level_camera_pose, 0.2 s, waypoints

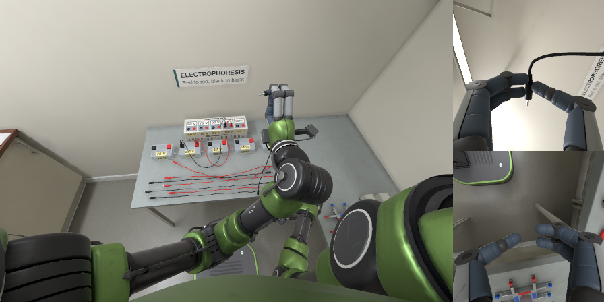R 345 919 182, -1 99 14, -9 -14 99, 21, tips 0 -19 130, 12 18 131, -12 18 131. L 115 266 355, -8 -39 92, -4 92 39, 5, tips 0 13 129, 12 -8 130, -12 -11 130. Base. Camera 1790, 0 84 55, 100 0 0
R586730296499599514491486599021t500500500i500500500m500500500 L529566339492461592496592539005t500500500i500500500m500500500 B500500500

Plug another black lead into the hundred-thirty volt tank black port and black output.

R586730295498599514489486598020 L530554347492462592496593538000t500496498i500503498m500504498
